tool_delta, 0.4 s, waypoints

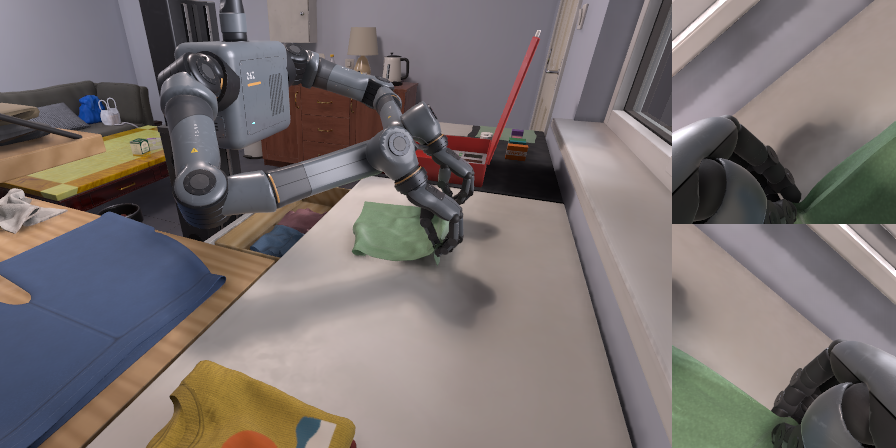R 209 388 646, 2 100 -1, 92 -2 -39, 0, tips 16 46 120, 24 57 124, 6 57 124, -13 54 121. L 298 388 857, 1 100 -2, -92 1 40, 0, tips 15 -45 120, 24 -56 124, 6 -56 124, -13 -51 121. Base. Camera 1199, 0 47 88, 100 0 0

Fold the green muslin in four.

R503502479499500501500t505525486i499483493m500490496r500501500 L498498479502499500500t506473485i498519492m500510496r500500500 B500500500
